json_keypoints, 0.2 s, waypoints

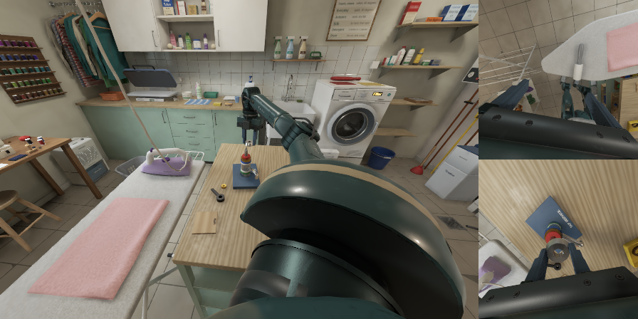R 394 -680 221, 0 1 -100, -100 -9 0, 40. L 436 321 428, 0 0 -100, 0 -100 0, 110. Base. Head -58 33. Camera 77 -76 566, 44 -71 -55, -85 -53 0
{"right": {"points": [394.0, -680.9, 341.1, 423.5, -677.4, 221.0, 363.8, -682.9, 221.1]}, "left": {"points": [436.2, 321.4, 547.8, 436.3, 256.5, 427.7, 436.3, 386.5, 427.8]}, "base": [0.0, 0.0, 0.000], "head": [-1.017, 0.580]}

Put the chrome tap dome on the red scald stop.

{"right": {"points": [407.5, -675.6, 338.7, 434.6, -672.9, 218.8, 380.9, -678.6, 218.7]}, "left": {"points": [435.8, 321.5, 547.4, 435.8, 256.6, 427.4, 435.7, 386.6, 427.5]}}
